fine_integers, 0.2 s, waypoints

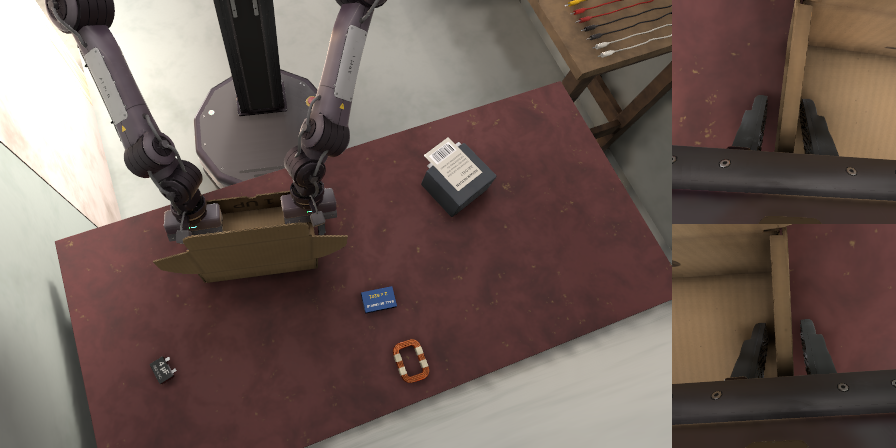R 652 -145 844, 40 1 -92, 3 -100 0, 30. L 648 94 844, 40 1 -92, 4 -100 0, 30. Base. Camera 1031 51 1975, -34 8 -94, 15 99 3
65178,-14543,84441,-30667,-417,-6457,2956,64830,9373,84389,-30729,-591,-6351,2991,0,0,0

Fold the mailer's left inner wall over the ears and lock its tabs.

64185,-14668,86809,-30659,-385,-6539,2956,63755,9396,87060,-30686,-600,-6411,2991,3,-10,-2
